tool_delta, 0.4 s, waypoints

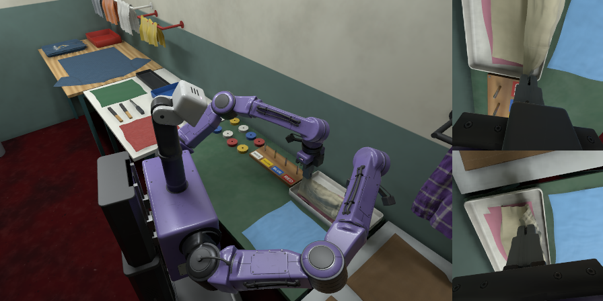R 403 753 608, 5 100 3, -80 6 -59, 2. L 283 753 772, 5 100 3, -80 6 -59, 2. Base. Camera 887, -2 63 78, 100 3 0

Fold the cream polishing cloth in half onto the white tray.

R501477466509500500499 L500477467509500500499 B500500500
